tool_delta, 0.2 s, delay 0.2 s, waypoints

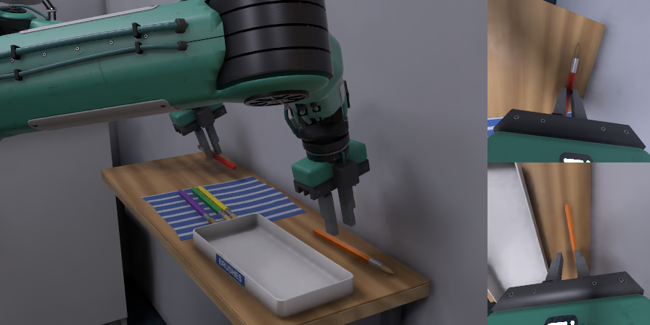R 140 415 922, 18 98 11, 82 -21 53, 24. L -81 432 1362, 29 95 15, 84 -33 44, 10. Base. Camera 477, -1 32 95, 100 3 0

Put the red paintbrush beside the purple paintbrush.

R499501500501500500500 L423433475518499503498 B499500500
